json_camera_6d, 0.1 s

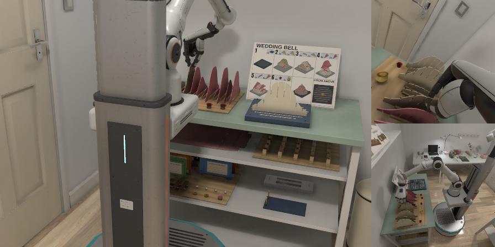R 30 -303 2084, -11 92 37, -89 -26 37, 0, tips 21 55 177, 23 76 179, 9 62 105, -14 57 94, -30 56 85. Base. Camera 1372, 2 -94 -35
{"arm": {"position": [0.030, -0.303, 2.084], "rotation": [-0.439, 0.287, -0.852, -0.892, -0.256, 0.373], "gripper": 0.000, "thumb": [0.021, 0.055, 0.177], "index": [0.023, 0.076, 0.179], "middle": [0.009, 0.062, 0.105], "ring": [-0.014, 0.057, 0.094], "little": [-0.030, 0.056, 0.085]}, "base": [0.000, 0.000, 0.000]}

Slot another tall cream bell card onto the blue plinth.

{"arm": {"position": [0.031, -0.312, 2.081], "rotation": [-0.439, 0.287, -0.852, -0.892, -0.256, 0.373], "gripper": 0.000, "thumb": [0.021, 0.059, 0.176], "index": [0.024, 0.071, 0.177], "middle": [0.008, 0.062, 0.105], "ring": [-0.015, 0.057, 0.093], "little": [-0.030, 0.056, 0.084]}, "base": [0.000, 0.000, 0.000]}
